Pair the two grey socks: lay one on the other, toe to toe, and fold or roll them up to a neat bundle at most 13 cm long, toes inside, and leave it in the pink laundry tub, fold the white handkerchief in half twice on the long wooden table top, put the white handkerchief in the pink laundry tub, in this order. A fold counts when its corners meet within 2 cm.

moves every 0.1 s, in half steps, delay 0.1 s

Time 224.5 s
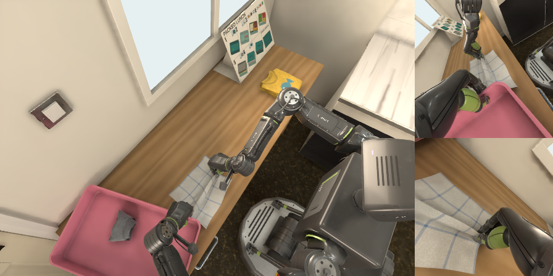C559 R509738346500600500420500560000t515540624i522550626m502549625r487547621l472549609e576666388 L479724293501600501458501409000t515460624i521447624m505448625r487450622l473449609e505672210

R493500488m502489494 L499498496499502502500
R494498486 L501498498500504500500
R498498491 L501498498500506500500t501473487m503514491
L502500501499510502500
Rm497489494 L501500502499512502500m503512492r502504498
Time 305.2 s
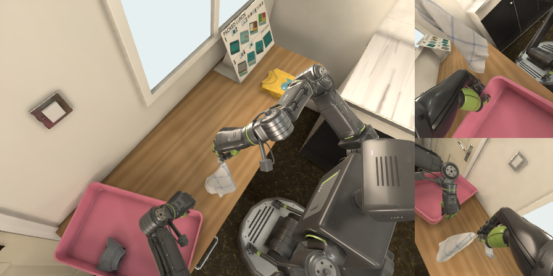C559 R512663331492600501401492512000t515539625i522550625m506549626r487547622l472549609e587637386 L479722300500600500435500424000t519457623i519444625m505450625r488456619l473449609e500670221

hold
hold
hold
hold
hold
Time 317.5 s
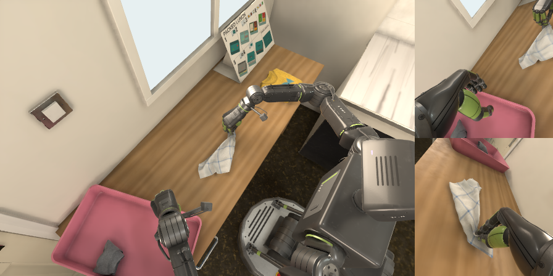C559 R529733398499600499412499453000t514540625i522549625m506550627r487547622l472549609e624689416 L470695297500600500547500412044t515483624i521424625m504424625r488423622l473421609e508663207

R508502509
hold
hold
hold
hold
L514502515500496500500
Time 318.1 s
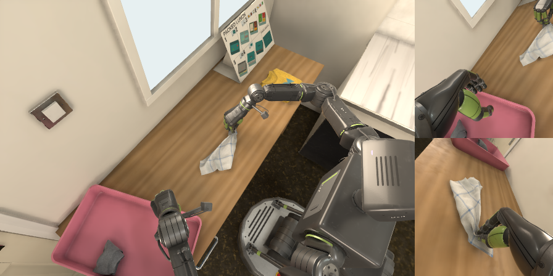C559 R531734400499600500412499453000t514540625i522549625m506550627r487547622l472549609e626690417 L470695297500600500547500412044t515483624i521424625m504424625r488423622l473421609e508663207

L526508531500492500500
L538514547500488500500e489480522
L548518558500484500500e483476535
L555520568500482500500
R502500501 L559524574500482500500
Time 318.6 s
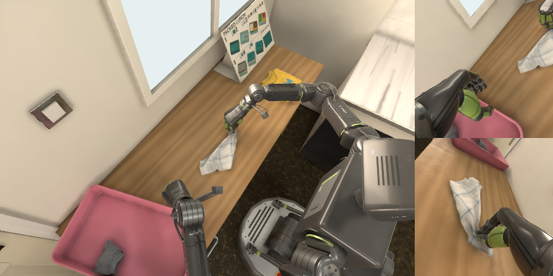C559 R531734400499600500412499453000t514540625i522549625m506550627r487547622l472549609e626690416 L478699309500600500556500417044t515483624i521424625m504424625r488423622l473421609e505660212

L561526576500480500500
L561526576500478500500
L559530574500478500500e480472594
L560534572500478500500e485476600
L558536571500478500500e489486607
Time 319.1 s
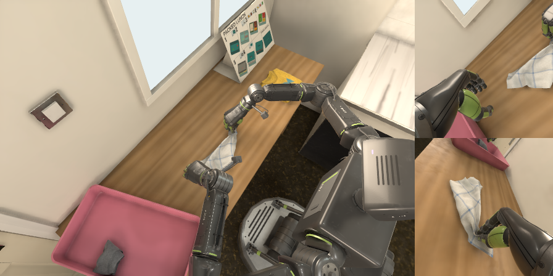C559 R531735401499600500412499453000t514540625i522549625m506550627r487547622l472549609e626690416 L494707330500600500571500429044t515483624i521424625m504424625r488423622l473421609e498653234

L557540569502478501500e495494609
L549540560502480501500
L543540550501482498500
L532540539501486498500
L523540528502490501500
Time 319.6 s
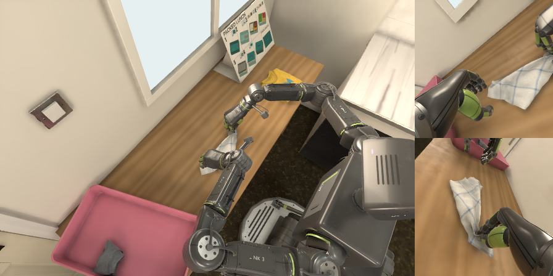C559 R531735401499600499412499453000t514540625i522549625m506550627r487547622l472549609e626690416 L507718347501600500582500443044t515483624i521424625m504424625r488423622l473421609e497653262

L516536517500494500500
L510528509500496500500
L505514504
hold
hold
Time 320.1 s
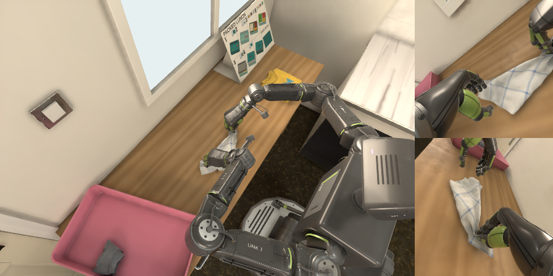C559 R531735401499600499412499453000t514540625i522549625m506550627r487547622l472549609e626690416 L510726351500600500585500447044t515483624i521424625m504424625r488423622l473421609e498657271

hold
hold
hold
L499498496
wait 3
L503518503502484501500
L503538509501468502500e511516549
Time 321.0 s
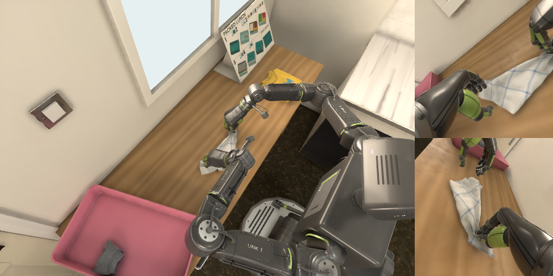C559 R531735401499600499412499453000t514540625i522549625m506550627r487547622l472549609e626690416 L510726351500600500586500448044t515483624i521424625m504424625r488423622l473421609e498657271

L505548512499464502500
L505544510499466502500
L503536503500476500500
L502524499500488500500
L501514498
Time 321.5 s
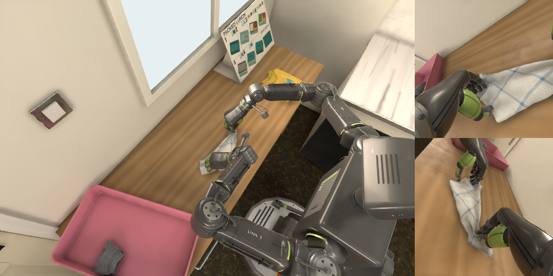C559 R531735401499600499412499453000t514540625i522549625m506550627r487547622l472549609e626690416 L511738353499600500596501474044t515483624i521424625m504424625r488423622l473421609e500664283

L501506498
L501502498
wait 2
Lt500495500i500504500m500505500r500505500l500505500
hold
Li500504500r500505500l500505500
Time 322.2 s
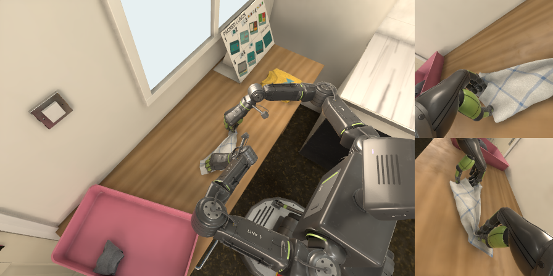C559 R531735401499600499412499453000t514540625i522549625m506550627r487547622l472549609e626690416 L511739353499600500597501474042t515482624i521424625m504425625r488424622l473422609e501665284

Lt500496500i500504500m500505500r500505500l500505500
Li500504500r500505500l500505500
Lt500496500i500504500m500505500r500506500l500505500
Lt500496500i500504500m500505500r500506500l500505500
Lt500496500i500504500m500505500r500506500l500505500
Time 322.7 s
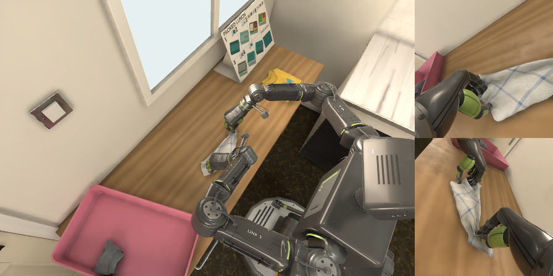C559 R531735401499600499412499453000t514540625i522549625m506550627r487547622l472549609e626690416 L511739353499600500597501474030t515476624i521431625m504433625r488433622l473431609e501665284

Lt500496500i500504500m500505500r500506500l500505500
Lt500495500i500504500m500505500r500506500l500505500
Lt500495500i500504500m500505500r500506500l500505500
Lt500495500i500505500m500505500r500506500l500505500
Lt500495500i500505500m500505500r500506500l500505500
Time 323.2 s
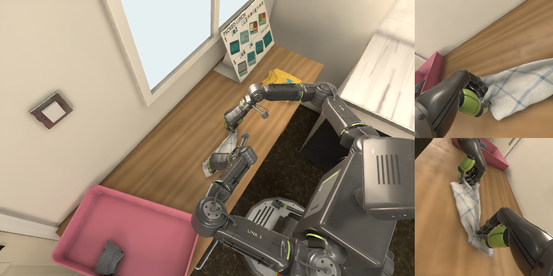C559 R531735401499600499412499453000t514540625i522549625m506550627r487547622l472549609e626690416 L511739353499600500597501474017t515471624i521436625m504441625r488443622l472439609e501665284

Lt500494500i500505500m500505500r500506500l500505500
Lt500494500i500505500m500505500r500506500l500505500
Lt500494500i500505500m500505500l500505500
Lt500493500i500505500m500505500r500503499l500505500
Lt500492499i500505500m500505500l500504500
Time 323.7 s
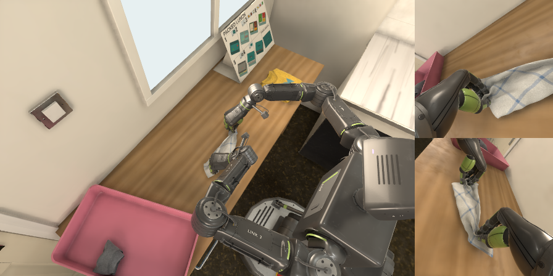C559 R531735401499600499412499453000t514540625i522549625m506550627r487547622l472549609e626690416 L511739353499600500597501474004t515465625i521444626m504448626r487452622l472447609e501665284

Lt500491499i500506499
Li500506499
Lt500494498i500505499
Lt502481493i499510496m501506497
Lt503468486i498516493m501510495
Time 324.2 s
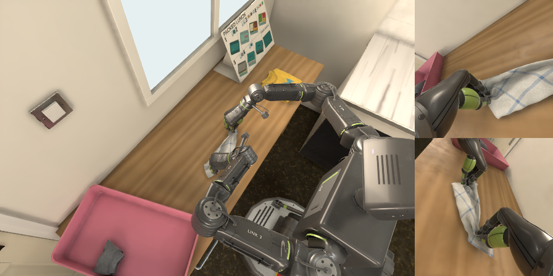C559 R531735401499600499412499453000t514540625i522549625m506550627r487547622l472549609e626690416 L510739354499600500597501474000t515463626i521447626m504451626r487453621l472451609e501665284

L501502496t505459479i498520490m501512493
hold
hold
hold
hold
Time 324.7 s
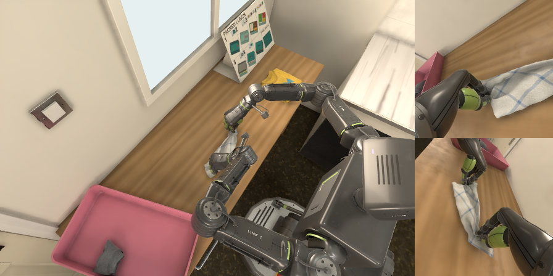C559 R531735401499600499412499453000t514540625i522549625m506550627r487547622l472549609e626690416 L510739353499600500597501474000t516461625i521448626m507451626r487453621l472451609e501665284

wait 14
R499492498500502500500 L501492498
R499480498500504500500 L501474498500502500500
R494464498500508500500 L497450495502504501500
R488448499500512500500 L494430492502506501500e499458477
R476440497500516500500 L488420490500506500500e500450471
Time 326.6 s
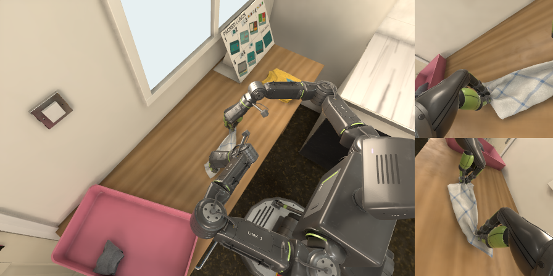C559 R530729401499600499410499457000t514540625i522549625m506550627r487547622l472549609e625688417 L510732353498600501596502473000t516461625i521448626m507451626r487453621l472451609e500662282

R463434497500518500500 L483420489500508500500e499456466
R454432495500518500500 L477426487500508500500e497464462
R447432495502518501500 L475430484500508500500
R445434494502516501500 L475434484500506500500
R445434494502516501500 L475436484500506500500
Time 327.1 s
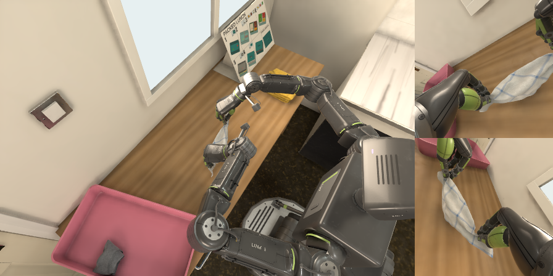C559 R518712400499600499404499473000t514540625i522549625m506550627r487547622l472549609e616680415 L504712350498600501594502466000t516461625i521448626m507451626r487453621l472451609e500651272

R443438494500518500500e442458477 L473438484500508500500e501490482
R440442491500518500500 L470442483500508500500e501480463
R434446489502518501500 L466446482500506500500e503476461
R431452486501516502500 L464452481500506500500
R430458483501516502500 L464458481500506500500
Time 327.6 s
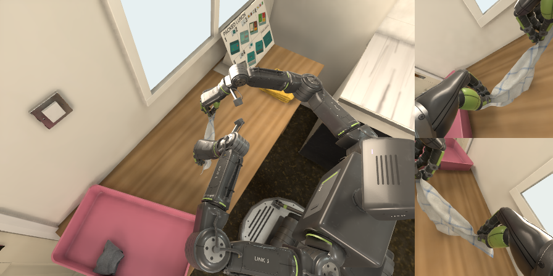C559 R501696398499600500401499489000t515540625i522549625m506550627r487547622l472549609e599669408 L496696346499600501592502460000t516461625i521448626m507451626r487453621l472451609e500645262

R430464482502516501500 L461464482502506501500
R436470483500514500500 L465470483502506501500
R444474485499512502500 L471474485500504500500
R455478489501510502500 L476478489500504500500
R467482492502508501500 L482482490
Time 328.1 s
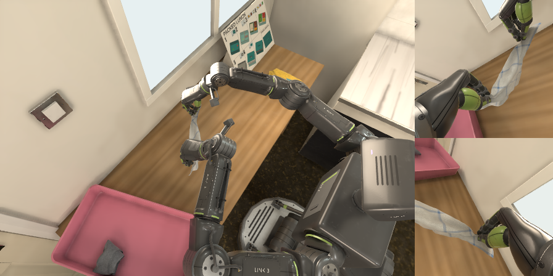C559 R483688394499600499400499502000t515540625i522549625m506550627r487547622l472549609e581662393 L486688341499600501590502456000t516461625i521448626m507451626r487453621l472451609e499645254

R479488494502506501500 L490486493
hold
hold
hold
R504498501
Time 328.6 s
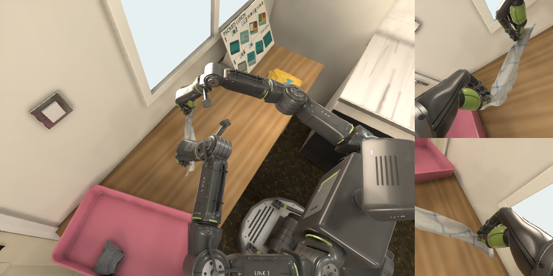C559 R479686393499600500400499505000t515540625i522549625m506550627r487547622l472549609e575659385 L484686340499600501589502455000t516461625i521448626m507451626r487453621l472451609e499645252

hold
hold
hold
L504498501
L505498504
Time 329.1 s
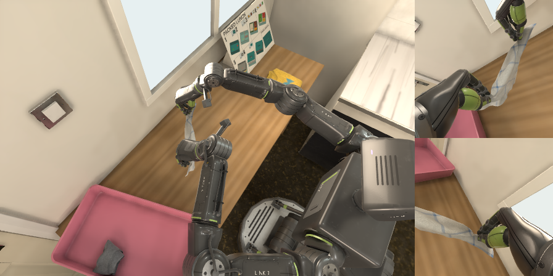C559 R478686393499600500400499505000t515540625i522549625m506550627r487547622l472549609e575659385 L484686340499600501589502455000t516461625i521448626m507451626r487453621l472451609e499645252

hold
hold
hold
hold
hold
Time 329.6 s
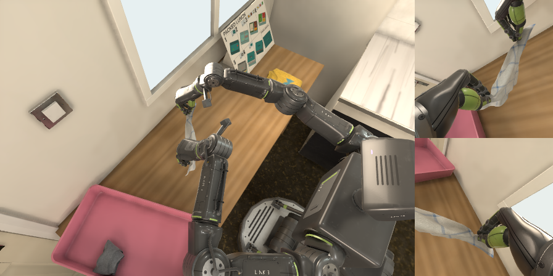C559 R478686393499600500400499505000t515540625i522549625m506550627r487547622l472549609e575659385 L484686341499600501589502455000t516461625i521448626m507451626r487453621l472451609e499645252

hold
hold
hold
hold
hold
hold
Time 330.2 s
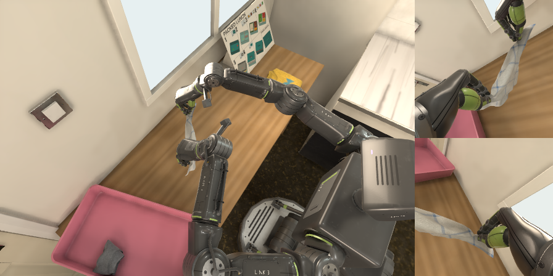C559 R478686393499600500400499505000t515540625i522549625m506550627r487547622l472549609e575659385 L484686341499600501589502455000t516461625i521448626m507451626r487453621l472451609e499645252

hold
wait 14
R500518500 L498518499
R498538499 L494538500
R502552501 L496552501e494518500
R512558501 L506558500
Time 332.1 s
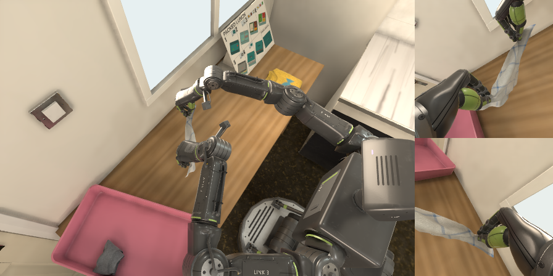C559 R478691393499600500400499505000t515540625i522549625m506549627r487547622l472549609e575662386 L483690341499600501589502455000t516461625i521448626m507451626r487453621l472451609e499647252

R527558502e535532544 L523556500
R539550503 L535552502
R546546501 L541546502
R548546502 L543546502
R549544502 L548544502
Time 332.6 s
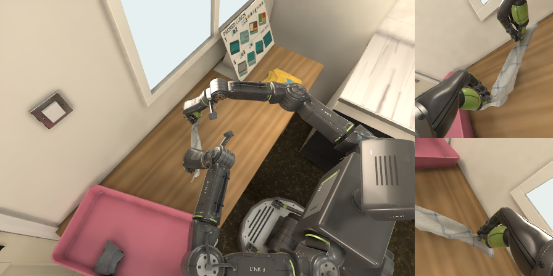C559 R485706393499600501400499505000t515540625i522549625m506549627r487547622l472549609e584670397 L489706341499600501589502455000t516461625i521448626m507451626r487453621l472451609e497652253

R551542503 L549542502500502500500
R554540501498502499500 L549540502e499508525
R554538501 L552540501500502500500
R554538501 L552538501
R552540501 L550540500498502499500
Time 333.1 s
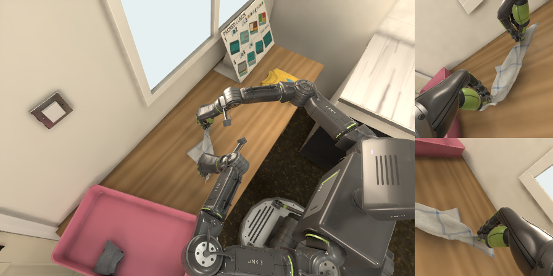C559 R499718394499600500400499506000t515540625i522549625m506549627r487547622l472549609e598677408 L502718342499600502589502454000t516461625i521448626m507451626r487453621l472451609e496655259

R552540501 L549538502
R553538503500502500500 L552538501500502500500
R556536502 L554536501
R556534500e547508516 L554534501
R554530501e546506514 L554532501
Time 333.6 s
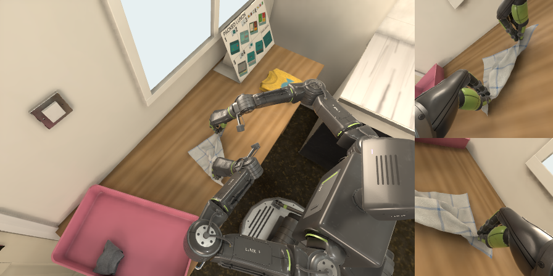C559 R513729395498600500400498507000t515540625i522549625m506549627r487547622l472549609e612683414 L516729342499600501588501452000t516461625i521448626m507451626r487453621l472451609e497660269

R552526501 L552528501
R544522500 L544520500500502500500
R534516499 L534514499
R519506499 L519508499
hold
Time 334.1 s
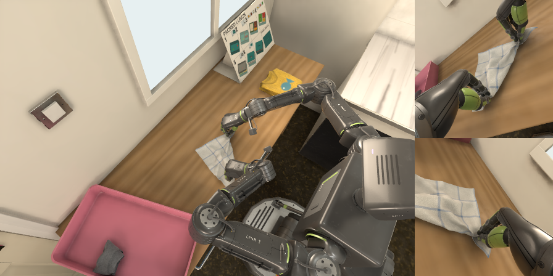C559 R526737396498600500400498507000t515540625i522549625m506549626r487547622l472549609e623685417 L528736343499600501587502451000t516461625i521448626m507451626r487453621l472451609e499665280

L499498498
R499498498
hold
hold
L499498498
R499498496
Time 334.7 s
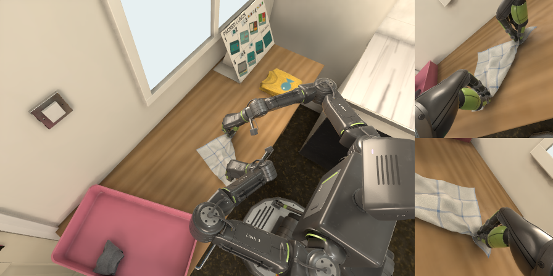C559 R526737396499600500400499507000t515540625i522549625m506549626r487547622l472549609e624685417 L529737343499600501587501451000t516461625i521448626m507451626r487453621l472451609e499665280

L499498496
Le502492501
hold
hold
hold
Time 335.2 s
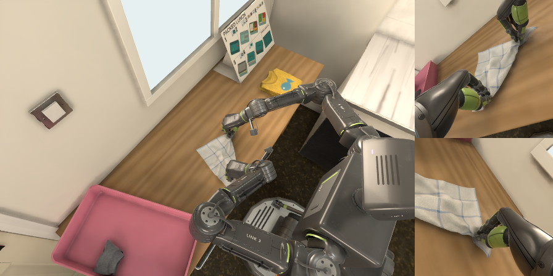C559 R526737395499600500400499507000t515540625i522549625m506549626r487547622l472549609e624685417 L529737343499600501587502451000t516461625i521448626m507451626r487453621l472451609e499664280

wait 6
Lt503462481i498520491r500499500
Lt502477489i499509495m497503497r499491502l499493501
Lt499504498i500489500m497486500r499479502l498480501
Lt498521499i499475501m499472501r500476501l500473500
Lt499526500i500479500m499475500r500478500l501482499
Lt499520501i500485499r501489498l501491499
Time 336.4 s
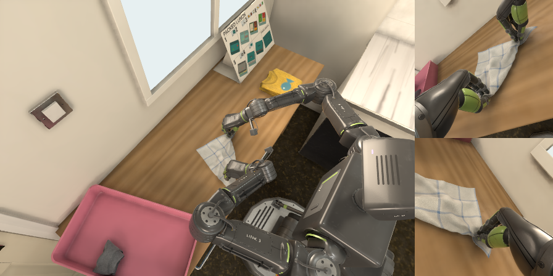C559 R526737395499600500400499507000t515540625i522549625m506549626r487547622l472549609e624685417 L529737343499600501587501451012t516465624i521437626m505437626r487435623l470433611e499664280

Lt500507500i500496499r501495499l501495499
hold
Lr500499500
hold
Lm500501500
hold
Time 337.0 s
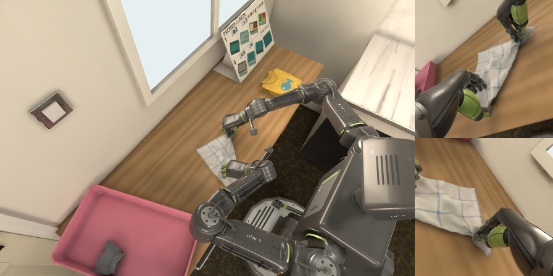C559 R526737395499600500400499507000t514540625i522549625m506549626r487547622l472549609e624685417 L529737343499600501587501451045t515484624i521423626m504423626r488423622l472421609e499664280

hold
hold
hold
L501496498
L501488498
L501472498
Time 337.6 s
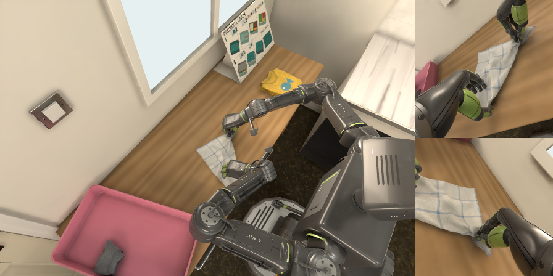C559 R526737395499600500400499507000t514540625i522549625m506549626r487547622l472549609e624685417 L529736343499600501587501451045t515484624i521423626m504424626r487423622l472421609e499664280

L498454499
L493436504500508500500
L484430512500516500500
L471450521500526500500e493474460
L463474527500534500500e491488460
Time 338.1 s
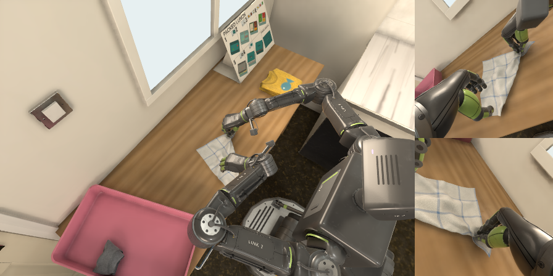C559 R526737395499600500400499507000t514540625i522549625m506549626r487547622l472549609e624685417 L526722346499600501583502444045t515484624i521423626m504424626r487423622l472421609e499657275

L460486530500536500500e490502464
L460490530502536501500e491510468
L460490530502536501500e492508471
L462490529502536501500e493508475
L462490530502536499500e494510484
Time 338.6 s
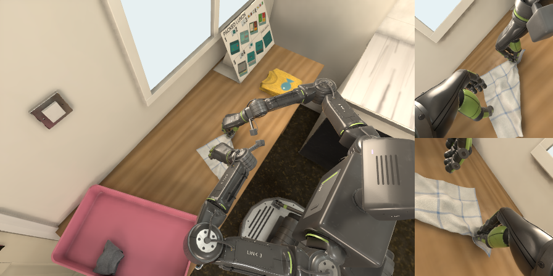C559 R526737395499600500400499507000t514540625i522549625m506549626r487547622l472549609e624685417 L515719354499600501560501420045t515484624i521423626m504424626r487423622l472421609e497657266

L462492530501536498500
L464496529500536500500
L468502530502536501500
L470506531502536501500
L473508529502536501500
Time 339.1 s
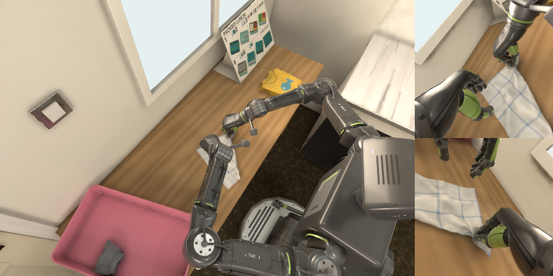C559 R526737395499600500400499507000t514540625i522549625m506549626r487547622l472549609e624685417 L505719363500600501529501404045t515484624i521423626m504424626r487423622l472421609e496660264

L473508529502538501500
L475510528502536501500
L478508527502534501500
L479512523502530501500e505528526
L484526518502524501500e505530524
